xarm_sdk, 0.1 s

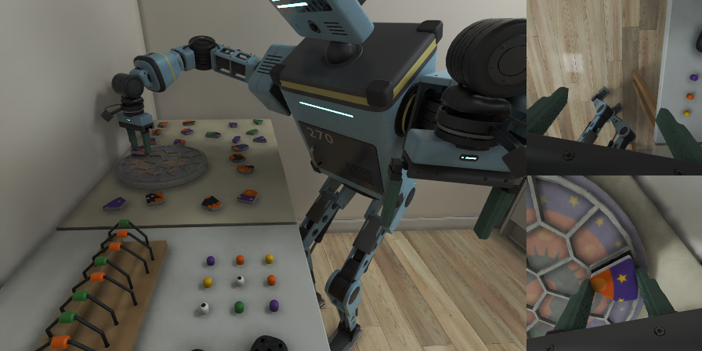R 492 -512 49, -1 0 -100, 36 -93 0, 53. L 392 363 201, 0 0 -100, 61 -79 0, 110. Base. Camera 773 445 439, -58 -66 -48, -76 65 1
right.set_servo_cartesian([492.1, -512.2, 48.9, -179.7, 0.3, 21.2])
right.set_gripper_position(407)
left.set_servo_cartesian([391.8, 362.9, 201.3, -179.9, 0.2, 37.4])
left.set_gripper_position(850)
base.move(0.0, 0.0, 0.0)

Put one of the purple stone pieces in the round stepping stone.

right.set_servo_cartesian([492.2, -512.3, 40.9, -179.7, 0.2, 21.2])
right.set_gripper_position(330)
left.set_servo_cartesian([391.6, 363.1, 201.2, -179.9, 0.2, 37.4])
